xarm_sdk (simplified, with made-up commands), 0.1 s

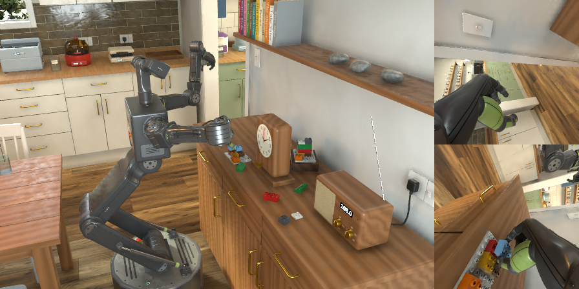R 419 -88 54, 53 2 -85, -5 100 0, 16, tips 15 25 124, 15 66 125, 7 45 62, -10 43 56, -22 42 51. L 481 540 304, -8 61 -79, -99 -12 1, 26, tips 15 -18 124, 15 -75 126, 7 -43 74, -10 -40 66, -22 -39 59. Base. Camera -191 -1800 888, 27 87 -41, 95 -31 -2
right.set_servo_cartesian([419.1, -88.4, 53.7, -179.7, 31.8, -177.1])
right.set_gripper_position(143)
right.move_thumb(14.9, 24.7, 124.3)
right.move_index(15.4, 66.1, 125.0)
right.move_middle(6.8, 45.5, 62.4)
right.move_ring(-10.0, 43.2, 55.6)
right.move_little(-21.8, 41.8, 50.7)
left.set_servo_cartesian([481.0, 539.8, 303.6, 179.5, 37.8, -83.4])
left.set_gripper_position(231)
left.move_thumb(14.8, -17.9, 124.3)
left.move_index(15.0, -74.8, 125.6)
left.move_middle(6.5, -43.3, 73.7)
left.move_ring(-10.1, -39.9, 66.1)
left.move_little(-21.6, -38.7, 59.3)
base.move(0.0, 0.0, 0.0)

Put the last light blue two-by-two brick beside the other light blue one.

right.set_servo_cartesian([419.1, -88.2, 50.5, -179.7, 31.9, -177.1])
right.set_gripper_position(6)
right.move_thumb(15.9, 38.5, 121.3)
right.move_index(17.3, 52.4, 121.3)
right.move_ring(-10.2, 43.5, 55.4)
right.move_little(-21.4, 41.8, 50.6)
left.set_servo_cartesian([481.0, 539.8, 303.7, 179.5, 37.8, -83.4])
left.set_gripper_position(227)
left.move_thumb(14.7, -18.1, 124.3)
left.move_index(14.9, -75.0, 125.6)
left.move_middle(6.5, -43.2, 73.8)
left.move_ring(-10.1, -39.9, 66.2)
left.move_little(-21.3, -38.6, 59.2)
